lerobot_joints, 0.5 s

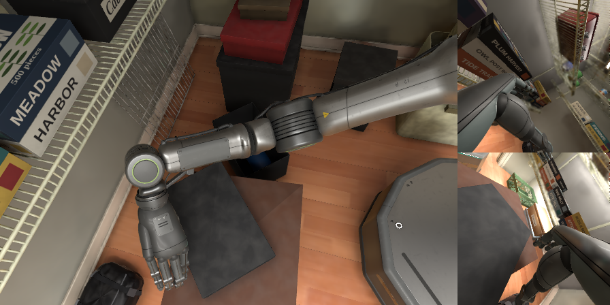R joints 48 29 54 66 -90 -99, 787 -328 447, 33 6 -94, -8 100 3, 114, tips 18 -13 147, 25 119 150, 5 124 149, -15 125 144, -33 123 122. L joints -31 35 134 4 -3 123, 424 333 569, 62 -77 12, -78 -63 1, 114, tips 18 13 147, 25 -124 148, 5 -125 149, -15 -125 145, -33 -123 122. Torso joints 303. Camera 638 -150 1138, -10 -46 -88, -91 40 -10
{"right_j1.pos": 47.6, "right_j2.pos": 28.7, "right_j3.pos": 54.3, "right_j4.pos": 66.4, "right_j5.pos": -89.7, "right_j6.pos": -98.6, "right_grip.pos": 100, "right_thumb_x.pos": 17.9, "right_thumb_y.pos": -12.5, "right_thumb_z.pos": 147.0, "right_index_x.pos": 25.1, "right_index_y.pos": 119.2, "right_index_z.pos": 149.9, "right_middle_x.pos": 5.0, "right_middle_y.pos": 124.5, "right_middle_z.pos": 149.1, "right_ring_x.pos": -14.9, "right_ring_y.pos": 125.2, "right_ring_z.pos": 144.4, "right_little_x.pos": -33.0, "right_little_y.pos": 123.1, "right_little_z.pos": 122.2, "left_j1.pos": -30.5, "left_j2.pos": 34.7, "left_j3.pos": 134.1, "left_j4.pos": 3.6, "left_j5.pos": -3.0, "left_j6.pos": 122.9, "left_grip.pos": 100, "left_thumb_x.pos": 17.9, "left_thumb_y.pos": 12.6, "left_thumb_z.pos": 147.0, "left_index_x.pos": 25.1, "left_index_y.pos": -124.1, "left_index_z.pos": 148.4, "left_middle_x.pos": 4.7, "left_middle_y.pos": -124.5, "left_middle_z.pos": 149.1, "left_ring_x.pos": -14.9, "left_ring_y.pos": -125.3, "left_ring_z.pos": 144.7, "left_little_x.pos": -33.4, "left_little_y.pos": -123.0, "left_little_z.pos": 122.4, "t1.pos": 302.6}

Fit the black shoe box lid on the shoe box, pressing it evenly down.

{"right_j1.pos": 47.3, "right_j2.pos": 27.8, "right_j3.pos": 54.1, "right_j4.pos": 65.5, "right_j5.pos": -88.2, "right_j6.pos": -98.2, "right_grip.pos": 100, "right_thumb_x.pos": 17.9, "right_thumb_y.pos": -12.7, "right_thumb_z.pos": 147.3, "right_index_x.pos": 25.4, "right_index_y.pos": 123.9, "right_index_z.pos": 148.2, "right_middle_x.pos": 4.5, "right_middle_y.pos": 124.2, "right_middle_z.pos": 149.0, "right_ring_x.pos": -14.9, "right_ring_y.pos": 124.7, "right_ring_z.pos": 144.4, "right_little_x.pos": -33.0, "right_little_y.pos": 123.4, "right_little_z.pos": 122.3, "left_j1.pos": -30.5, "left_j2.pos": 34.7, "left_j3.pos": 134.1, "left_j4.pos": 3.8, "left_j5.pos": -3.0, "left_j6.pos": 122.7, "left_grip.pos": 100, "left_thumb_x.pos": 17.9, "left_thumb_y.pos": 12.6, "left_thumb_z.pos": 147.0, "left_index_x.pos": 25.1, "left_index_y.pos": -124.1, "left_index_z.pos": 148.4, "left_middle_x.pos": 4.7, "left_middle_y.pos": -124.5, "left_middle_z.pos": 149.1, "left_ring_x.pos": -14.9, "left_ring_y.pos": -125.3, "left_ring_z.pos": 144.7, "left_little_x.pos": -33.4, "left_little_y.pos": -123.0, "left_little_z.pos": 122.4, "t1.pos": 302.5}
